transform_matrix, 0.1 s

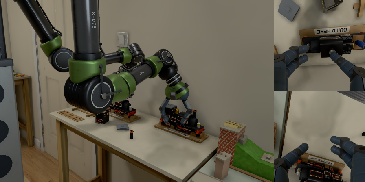R 454 -278 131, 0 0 -100, -42 91 0, 46, tips 0 -32 145, 12 31 147, -12 31 147. L 568 96 134, 0 0 -100, 17 98 0, 45, tips 0 32 146, 12 -31 147, -12 -31 146. Base. Camera -269 -682 452, 74 62 -25, 65 -76 4
right matrix: -0.907 -0.421 -0.002 0.454 -0.421 0.907 -0.002 -0.278 0.002 -0.001 -1.000 0.131; gripper: 0.046; thumb: 0.000 -0.032 0.145; index: 0.012 0.031 0.147; middle: -0.012 0.031 0.147
left matrix: -0.985 0.173 -0.002 0.568 0.173 0.985 0.000 0.096 0.002 0.000 -1.000 0.134; gripper: 0.045; thumb: 0.000 0.032 0.146; index: 0.012 -0.031 0.147; middle: -0.012 -0.031 0.146
base: 0.000 0.000 0.000

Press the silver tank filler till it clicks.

right matrix: -0.907 -0.421 -0.002 0.454 -0.421 0.907 -0.003 -0.278 0.003 -0.002 -1.000 0.131; thumb: 0.000 -0.031 0.145; index: 0.012 0.032 0.147; middle: -0.012 0.032 0.147
left matrix: -0.985 0.173 -0.004 0.568 0.173 0.985 0.003 0.097 0.005 0.002 -1.000 0.124
